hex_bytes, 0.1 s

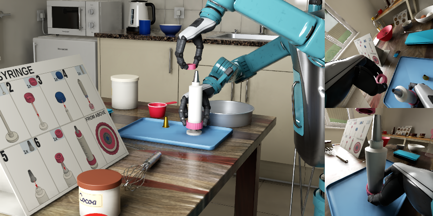R 104 390 1463, 0 79 -61, -100 -1 0, 30, tips 16 15 125, 17 75 125, 6 45 63. L 84 203 1430, 0 100 -1, 81 0 59, 27, tips 15 -27 124, 21 -68 125, 4 -69 125. Base. Camera 429, 0 23 97, 100 -1 0

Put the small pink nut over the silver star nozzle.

800800800800800800DA180080080080080080080080080081C8778268018017B3DF8800800800800800800800800800800800800
